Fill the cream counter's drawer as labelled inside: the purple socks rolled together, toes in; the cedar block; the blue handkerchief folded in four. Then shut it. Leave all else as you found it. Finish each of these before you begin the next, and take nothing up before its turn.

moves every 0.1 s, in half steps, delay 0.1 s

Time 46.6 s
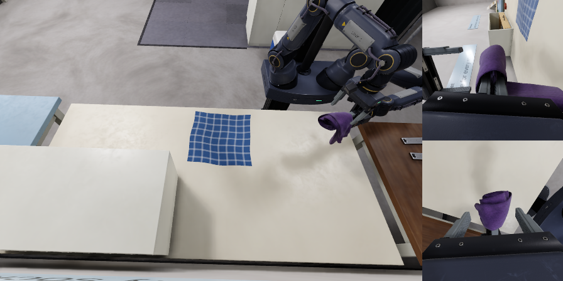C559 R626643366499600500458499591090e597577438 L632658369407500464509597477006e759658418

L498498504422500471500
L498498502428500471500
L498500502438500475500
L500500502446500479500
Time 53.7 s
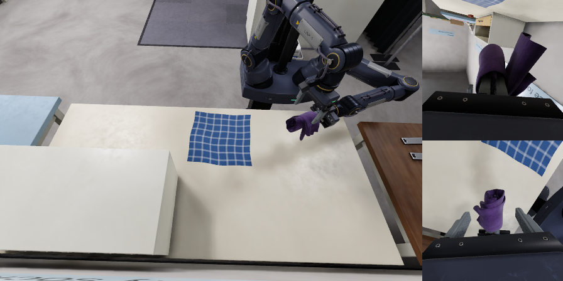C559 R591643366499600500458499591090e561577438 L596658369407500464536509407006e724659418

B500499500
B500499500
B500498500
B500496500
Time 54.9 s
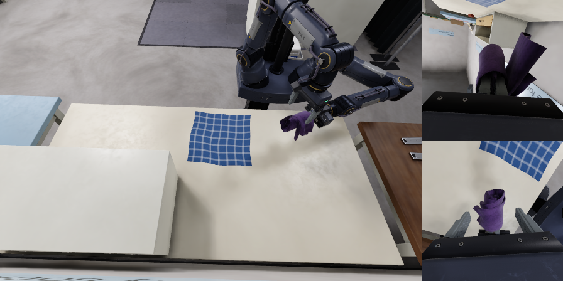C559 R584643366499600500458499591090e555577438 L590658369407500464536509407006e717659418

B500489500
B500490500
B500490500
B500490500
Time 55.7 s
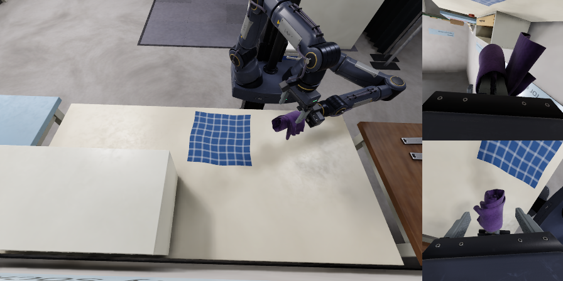C559 R575643366499600500458499591090e546577439 L581658369407500464536509407006e709659418

B500495500
B500496500
B500497500
hold
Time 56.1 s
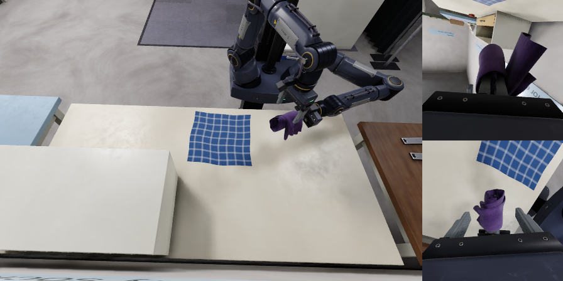C559 R573643366499600500458499591090e544577439 L579658369407500464536509407006e706659418

B500499500
B500499500
B500498500
B500496500
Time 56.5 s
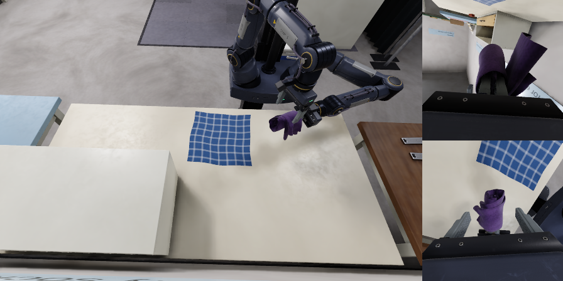C559 R573643366499600500458499591090e543577439 L578658369407500464536509407006e706659418

B500495500
B500494500
B500493500
B501492500
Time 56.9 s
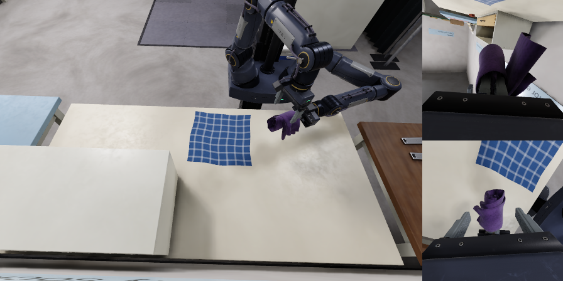C559 R571643366499600500458499591090e541577439 L576658369407500464536509407006e704659418

B501492500
B500491500
B500490500
B500489500
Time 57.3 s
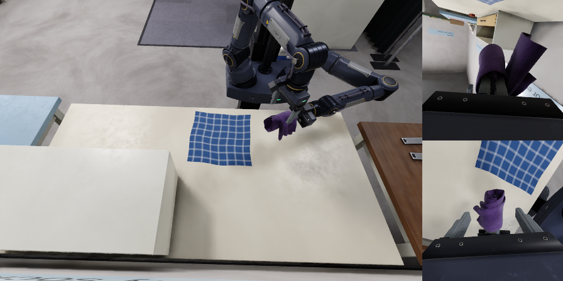C559 R567643366499600500458499591090e538577438 L572658369407500464536509407006e700659418

B500489500
B500489500
B500490500
B500490500
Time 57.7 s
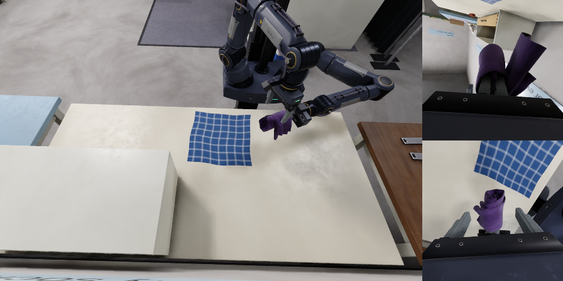C559 R562643366499600500458499591090e533577438 L567658369407500464536509407006e695659418

B500490500
B500491500
B500492500
B500492500
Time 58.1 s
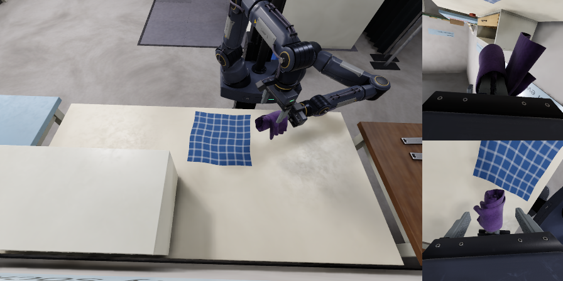C559 R558643366499600500458499591090e529577439 L563658369407500464536509407006e691659418

B500493500
B500494500
B500496500
B500497500
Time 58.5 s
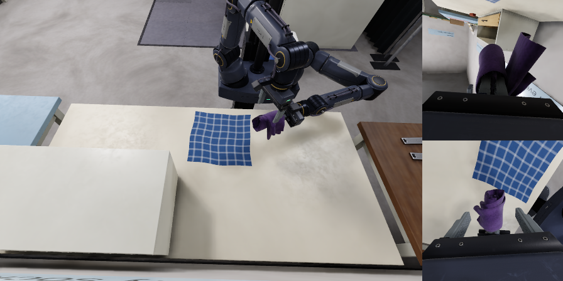C559 R555643366499600500458499591090e526577439 L560658369407500464536509407006e688659418

B500498500
hold
B500499500
B500498500
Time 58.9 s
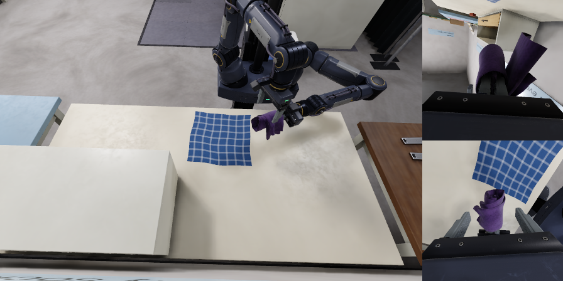C559 R554643366499600500458499591090e525577439 L560658369407500464536509407006e687659418

B500497500
B500495500
B500494500
B500493500
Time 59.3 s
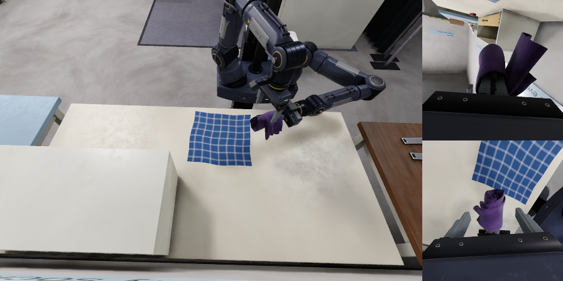C559 R553643366499600500458499591090e523577439 L558658369407500464536509407006e686659418

B500492500
B500491500
B500491500
B500490500
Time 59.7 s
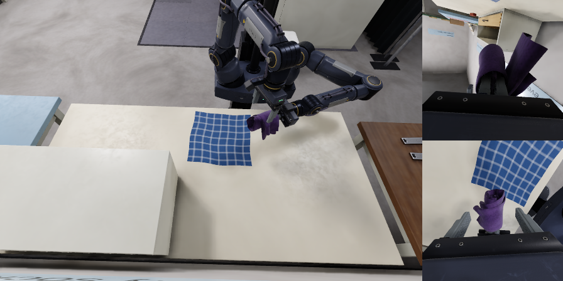C559 R549643366499600500458499591090e520577439 L554658369407500464536509407006e682659419

B500490500
B500490500
B500490500
B500490500
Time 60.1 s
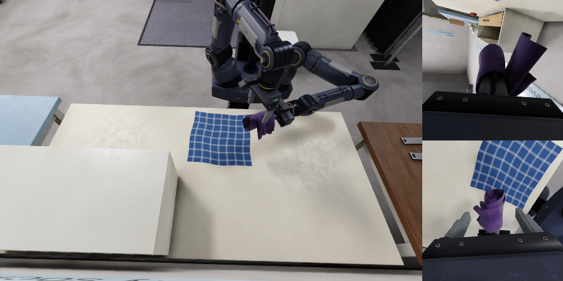C559 R545643367499600500458499591090e516577439 L550658369407500464536509407006e678659419

B500490500
B500491500
B500492500
B500493500
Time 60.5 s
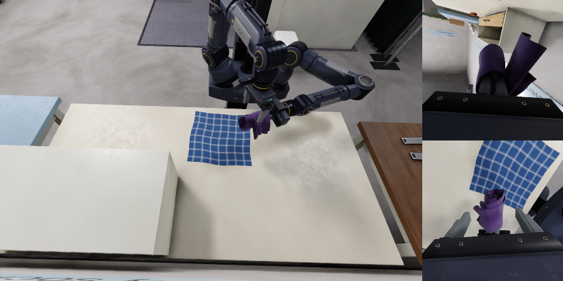C559 R540643367499600500458499591090e511577439 L546658369407500464536509407006e674659419

B500493500
B500494500
B500496500
hold
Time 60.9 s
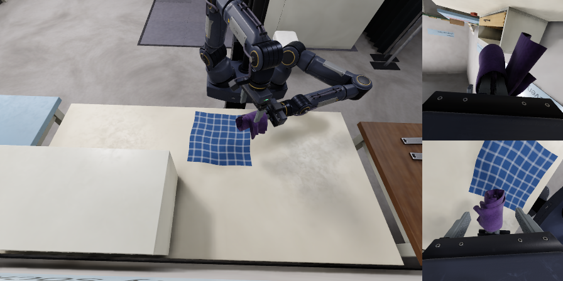C559 R538643367499600500458499591090e509577439 L543658369407500464536509407006e671659419

B500499500
hold
B500498500
B500497500
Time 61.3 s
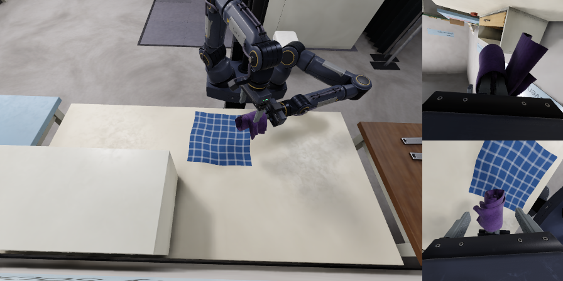C559 R537643367499600500458499591090e508577439 L543658369407500464536509407006e670659419

B500496500
B500494500
B500493500
B500492500
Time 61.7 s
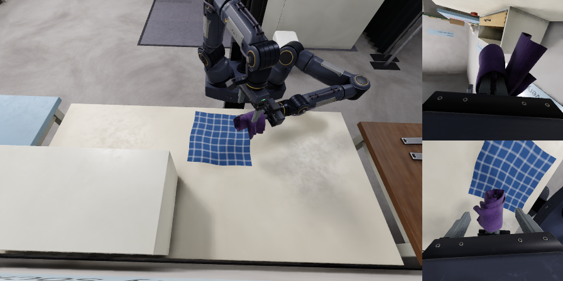C559 R535643367499600500458499591090e506577439 L541658369407500464536509407006e668659419

B500492499
B500491500
B500490500
B501490500
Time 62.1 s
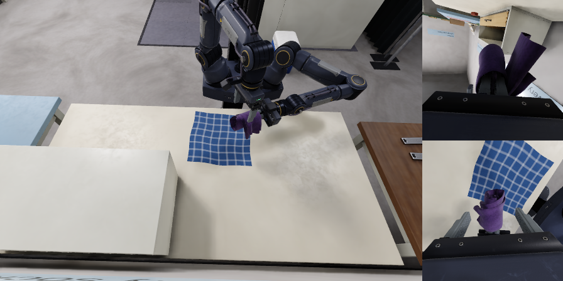C559 R532643367499600500458499591090e503577439 L537658369407500464536509407006e665659419

B501490500
B500489500
B500490500
B500490500
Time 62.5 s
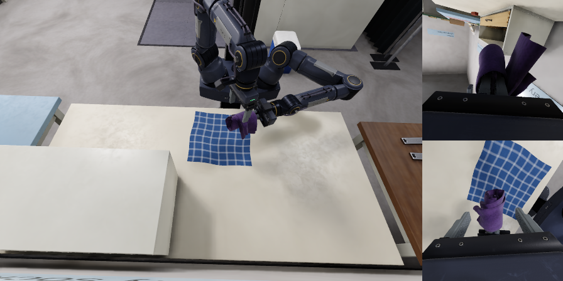C559 R527643367499600500458499591090e498577439 L532658369407500464536509407006e660659419

B500491500
B500491500
B500492500
B500493500
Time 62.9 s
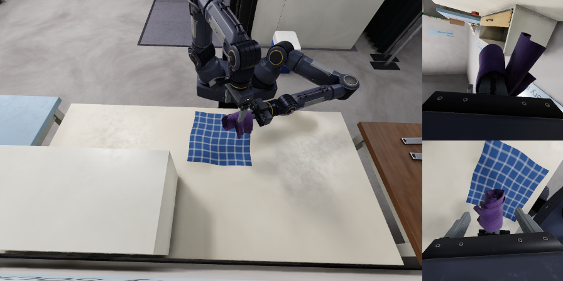C559 R523643367499600500458499591090e494577439 L528658369407500464536509407006e656659419

B500494500
B500495500
hold
B500499500
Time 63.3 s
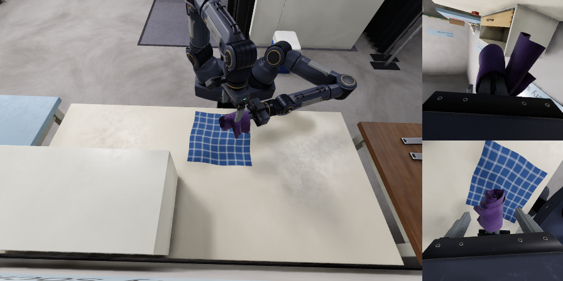C559 R520643367499600500458499591090e491577439 L526658369407500464536509407006e653659419

hold
B500498500
B500497500
B500497500
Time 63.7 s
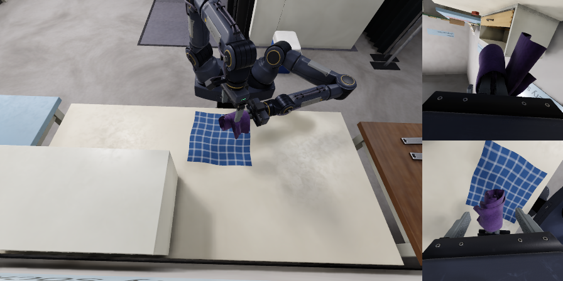C559 R520643367499600500458499591090e491577439 L525658369407500464536509407006e653659419

B500496500
B500494500
B500492500
B500492500
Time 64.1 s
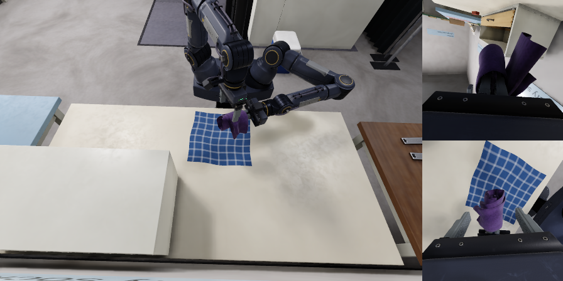C559 R518643367499600500458499591090e489577439 L523658369407500464536509407006e651659419

B500491500
B500491500
B500490500
B500490500
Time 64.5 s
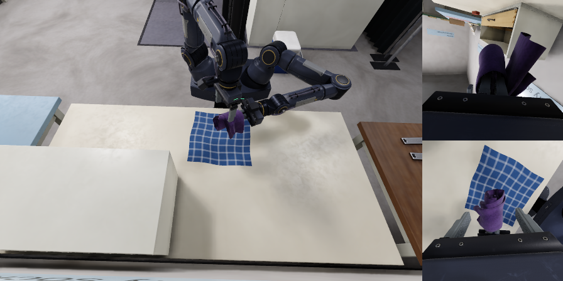C559 R514643367499600500458499591090e485577439 L519658370407500464536509407006e647659419

B500489500
B500490500
B500490500
B500490500
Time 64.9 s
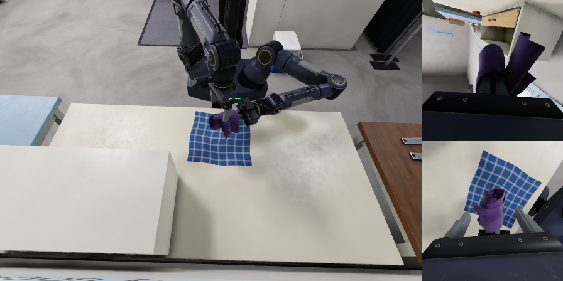C559 R509643367499600500458499591090e480577439 L515658370407500464536509407006e643659419

B500491500
B500492499
B500492499
B500493500
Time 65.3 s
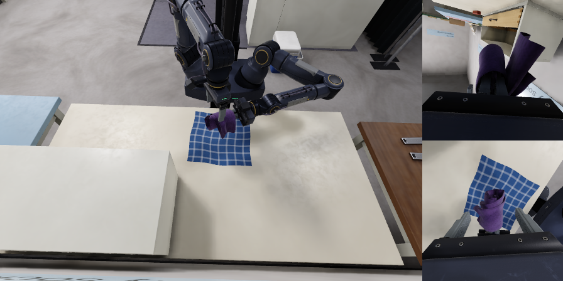C559 R505643367499600500458499591090e476577439 L511658370407500464535509407006e639659419

B500495500
B500496500
hold
B500499500
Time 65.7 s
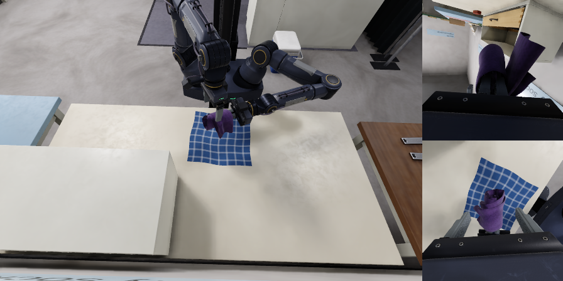C559 R503643367499600500458499591090e474577439 L508658370407500464535509407006e636659419

B500497500
B500491500
B500482500
B501473500
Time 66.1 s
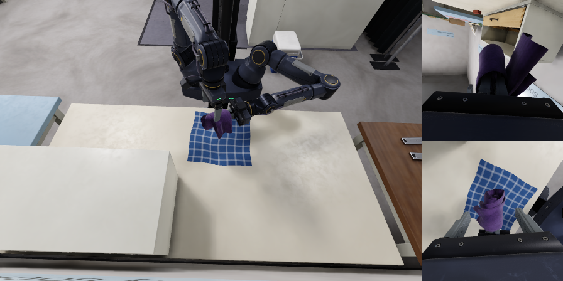C559 R501643367499600500458499591090e472577439 L506658370407500464535509407006e634658419

B501465500
B500458500
B500450500
B500444500
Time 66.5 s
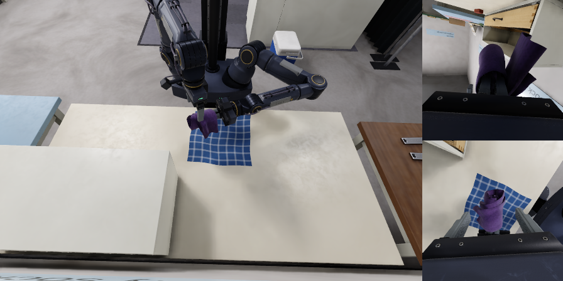C559 R484643367499600500458499591090e457577439 L490658370407500464535509407006e620659419

B500441500
B500437500
B501433499
B501431499
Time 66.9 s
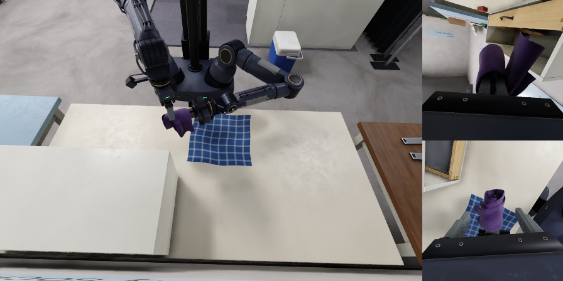C559 R458643368499600500458499591090e432577440 L463658370407500464535509407006e594659419

B500429500
B500429500
B500432500
B501435500
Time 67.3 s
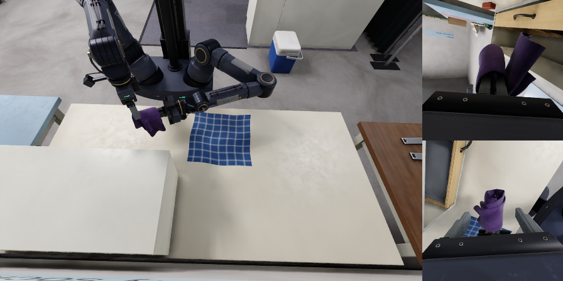C559 R427643368499600500458499591090e401577440 L432658371406500465535509407006e564659420

B501439500
B500444499
B500449500
B500456500
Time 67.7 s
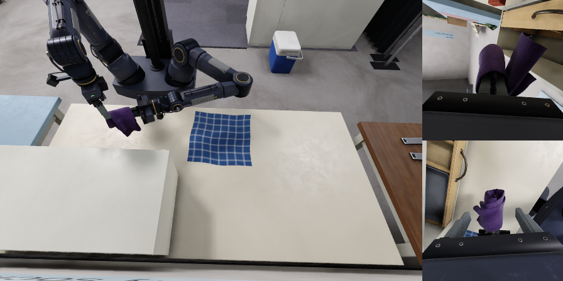C559 R401643368499600500458499591090e375577441 L406658371406500465535509407006e537659420

B500464500
B500472499
B501481500
B500490500
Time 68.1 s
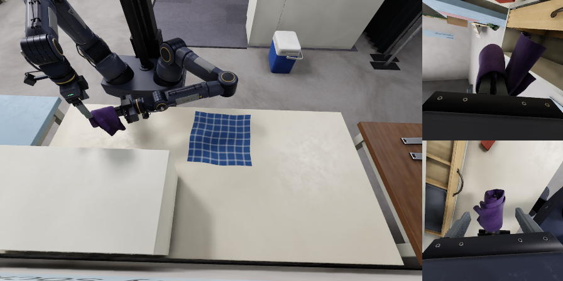C559 R386643369500600500458499591090e358577441 L391658371406500465535509407006e521659420

hold
hold
hold
hold
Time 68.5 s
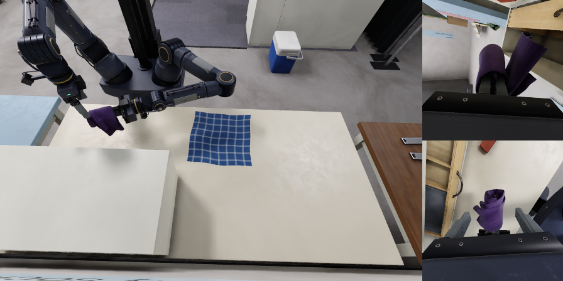C559 R385643369499600500458499591090e356577441 L390658371406500465535509407006e518659420

hold
hold
hold
hold
hold
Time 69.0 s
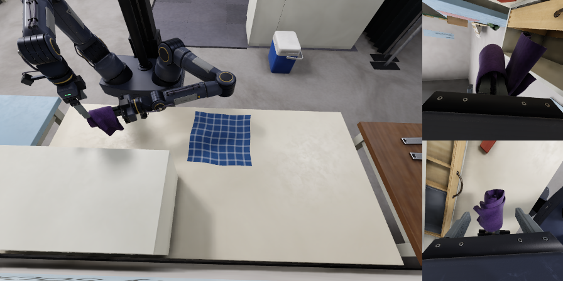C559 R385643369499600500458499591090e356577441 L390658371406500465535509407006e518659420

R500526502
R500554502
R498572504
R500574504
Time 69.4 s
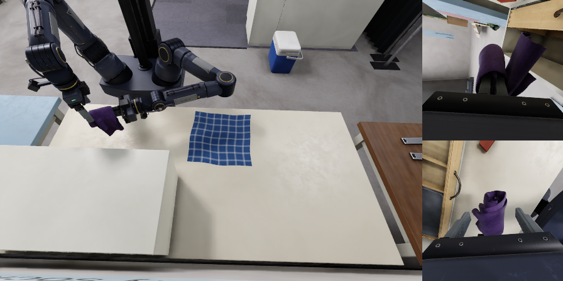C559 R385651369499600501458499591090e356578440 L390658371406500465535509407006e518659420

R500568504
R500556502
R498532502
hold
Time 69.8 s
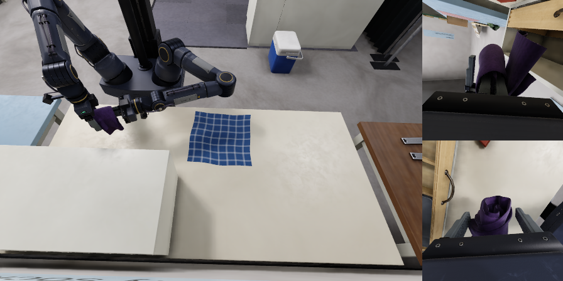C559 R385665369499600501458499591090e358579437 L390658371406500465535509407006e518659420

hold
R500498502500500500460
R500498502500500500460
R498498502500500500460
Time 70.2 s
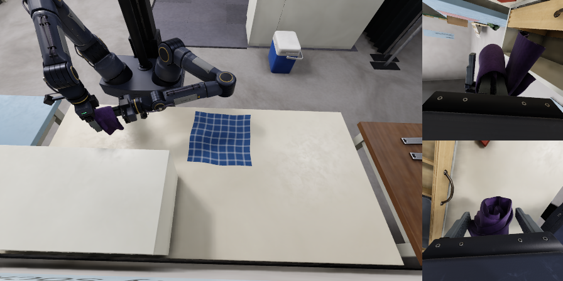C559 R385665369499600501458499591090e358579437 L390658371406500465535509407006e518659420

hold
hold
R498500502500500500460
R500500502500500500490
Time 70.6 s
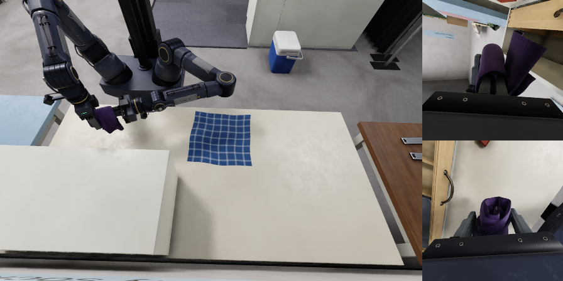C559 R385665369499600501458499591059e358579437 L390658371406500465535509407006e518659420

R500498502500500500490
R500498502500500500490
R498498502500500500490
R498500502498500500490
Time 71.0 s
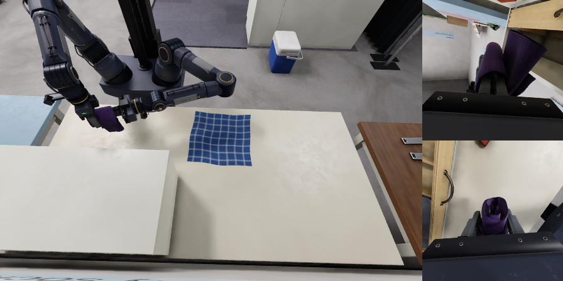C559 R385665369499600501458499591041e358579437 L390658371406500465535509407006e518659420

R498500504498500500490
R498498504500500500490
R498498502500500500490
R500498502500500498490
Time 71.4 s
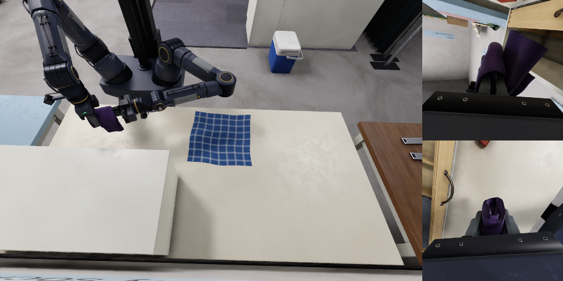C559 R385665369499600500458499591038e358579437 L390658371406500465535509407006e518659420

R500500502500500500490
R498500504500500500490
R498498504500500500490
R498498504500500500490
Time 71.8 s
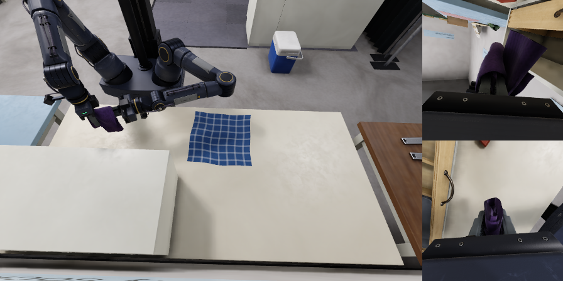C559 R385665369499600500458500591029e358579437 L390658372406500465535509407006e518659420

hold
R500500504500498500490
R500500504500498500490
R500500504500500498490
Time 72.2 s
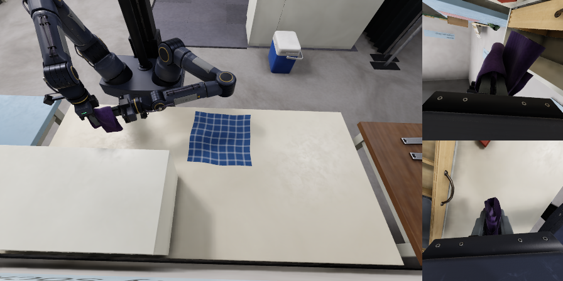C559 R385665369499600500458499591020e358579437 L390658372406500465535509407006e518659420

R500500504500500498491
R500500504500498500491
R500498504500498500491
R500498504500500500492
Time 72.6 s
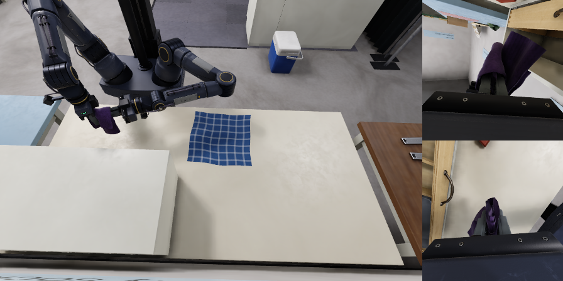C559 R385665369499600501458499591015e358579437 L390659371406500465535509407006e518659420

R500500502498500500492
R500500502498500500492
R500498502500498500492
hold
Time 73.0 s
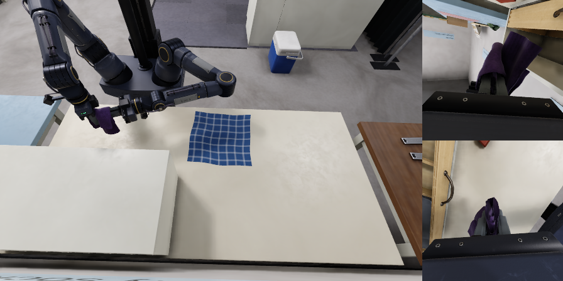C559 R385665369499600501459499591015e358579437 L391658371406500465535509407006e518659420

hold
R500500504
hold
hold
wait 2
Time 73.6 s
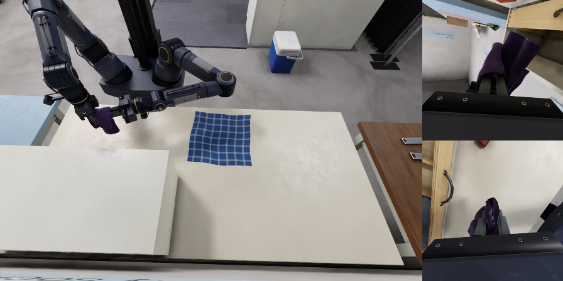C559 R385665369499600501458499591015e358579437 L391658371406500465535509407006e518659420

hold
L496498502500500500510
L496498502500500500508
hold
L498498500
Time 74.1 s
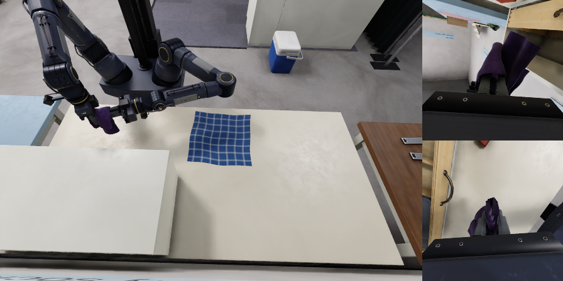C559 R385665369499600501458499591015e358579437 L390658372406500465535509407013e518660420

R492498500
R476500494
R460500489
R452498485
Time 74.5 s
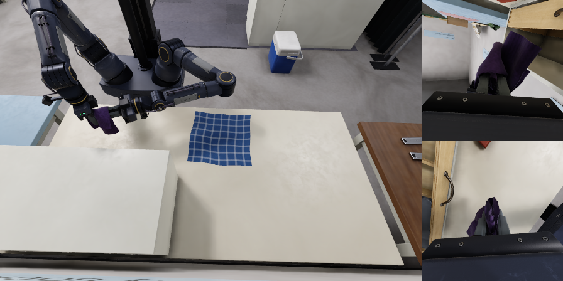C559 R383665368499600501458499591014e357580436 L390658371406500465535509407013e518658420

R446498481
R434498477
R422500480498504500500
R416500490498508500500
